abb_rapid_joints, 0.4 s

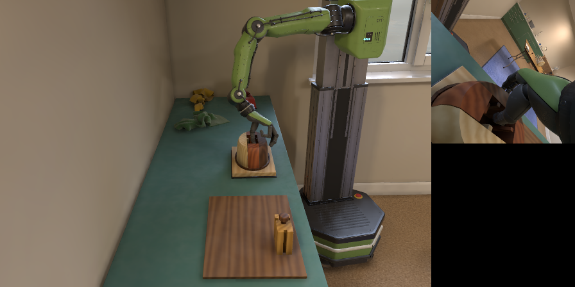R joints -61 93 74 49 16, 306 -524 875, 33 -7 -94, 18 98 -1, 52, tips 15 13 125, 24 80 125, 7 80 125, -10 40 66. Torso joints 766. Base. Camera 1604 -892 1547, -89 12 -44, 15 99 -4
MoveAbsJ [-61.2,93.4,73.9,48.7,15.8], vmax, fine, tool0;
g_MoveTo 52.2;
Set_thumb [15.2,13.0,124.6];
Set_index [23.8,80.0,125.3];
Set_middle [6.6,80.2,125.0];
Set_ring [-10.0,40.4,66.0];
Set_torso [766.0];
Set_base [0.0,0.0,0.0];

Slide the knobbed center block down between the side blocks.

MoveAbsJ [-61.1,93.6,73.5,49.3,16.0], vmax, fine, tool0;
g_MoveTo 52.4;
Set_thumb [15.3,13.1,124.6];
Set_index [23.8,79.9,125.2];
Set_middle [6.5,81.0,124.9];
Set_ring [-9.9,40.4,66.1];
Set_torso [799.5];
Set_base [-0.1,0.0,0.0];
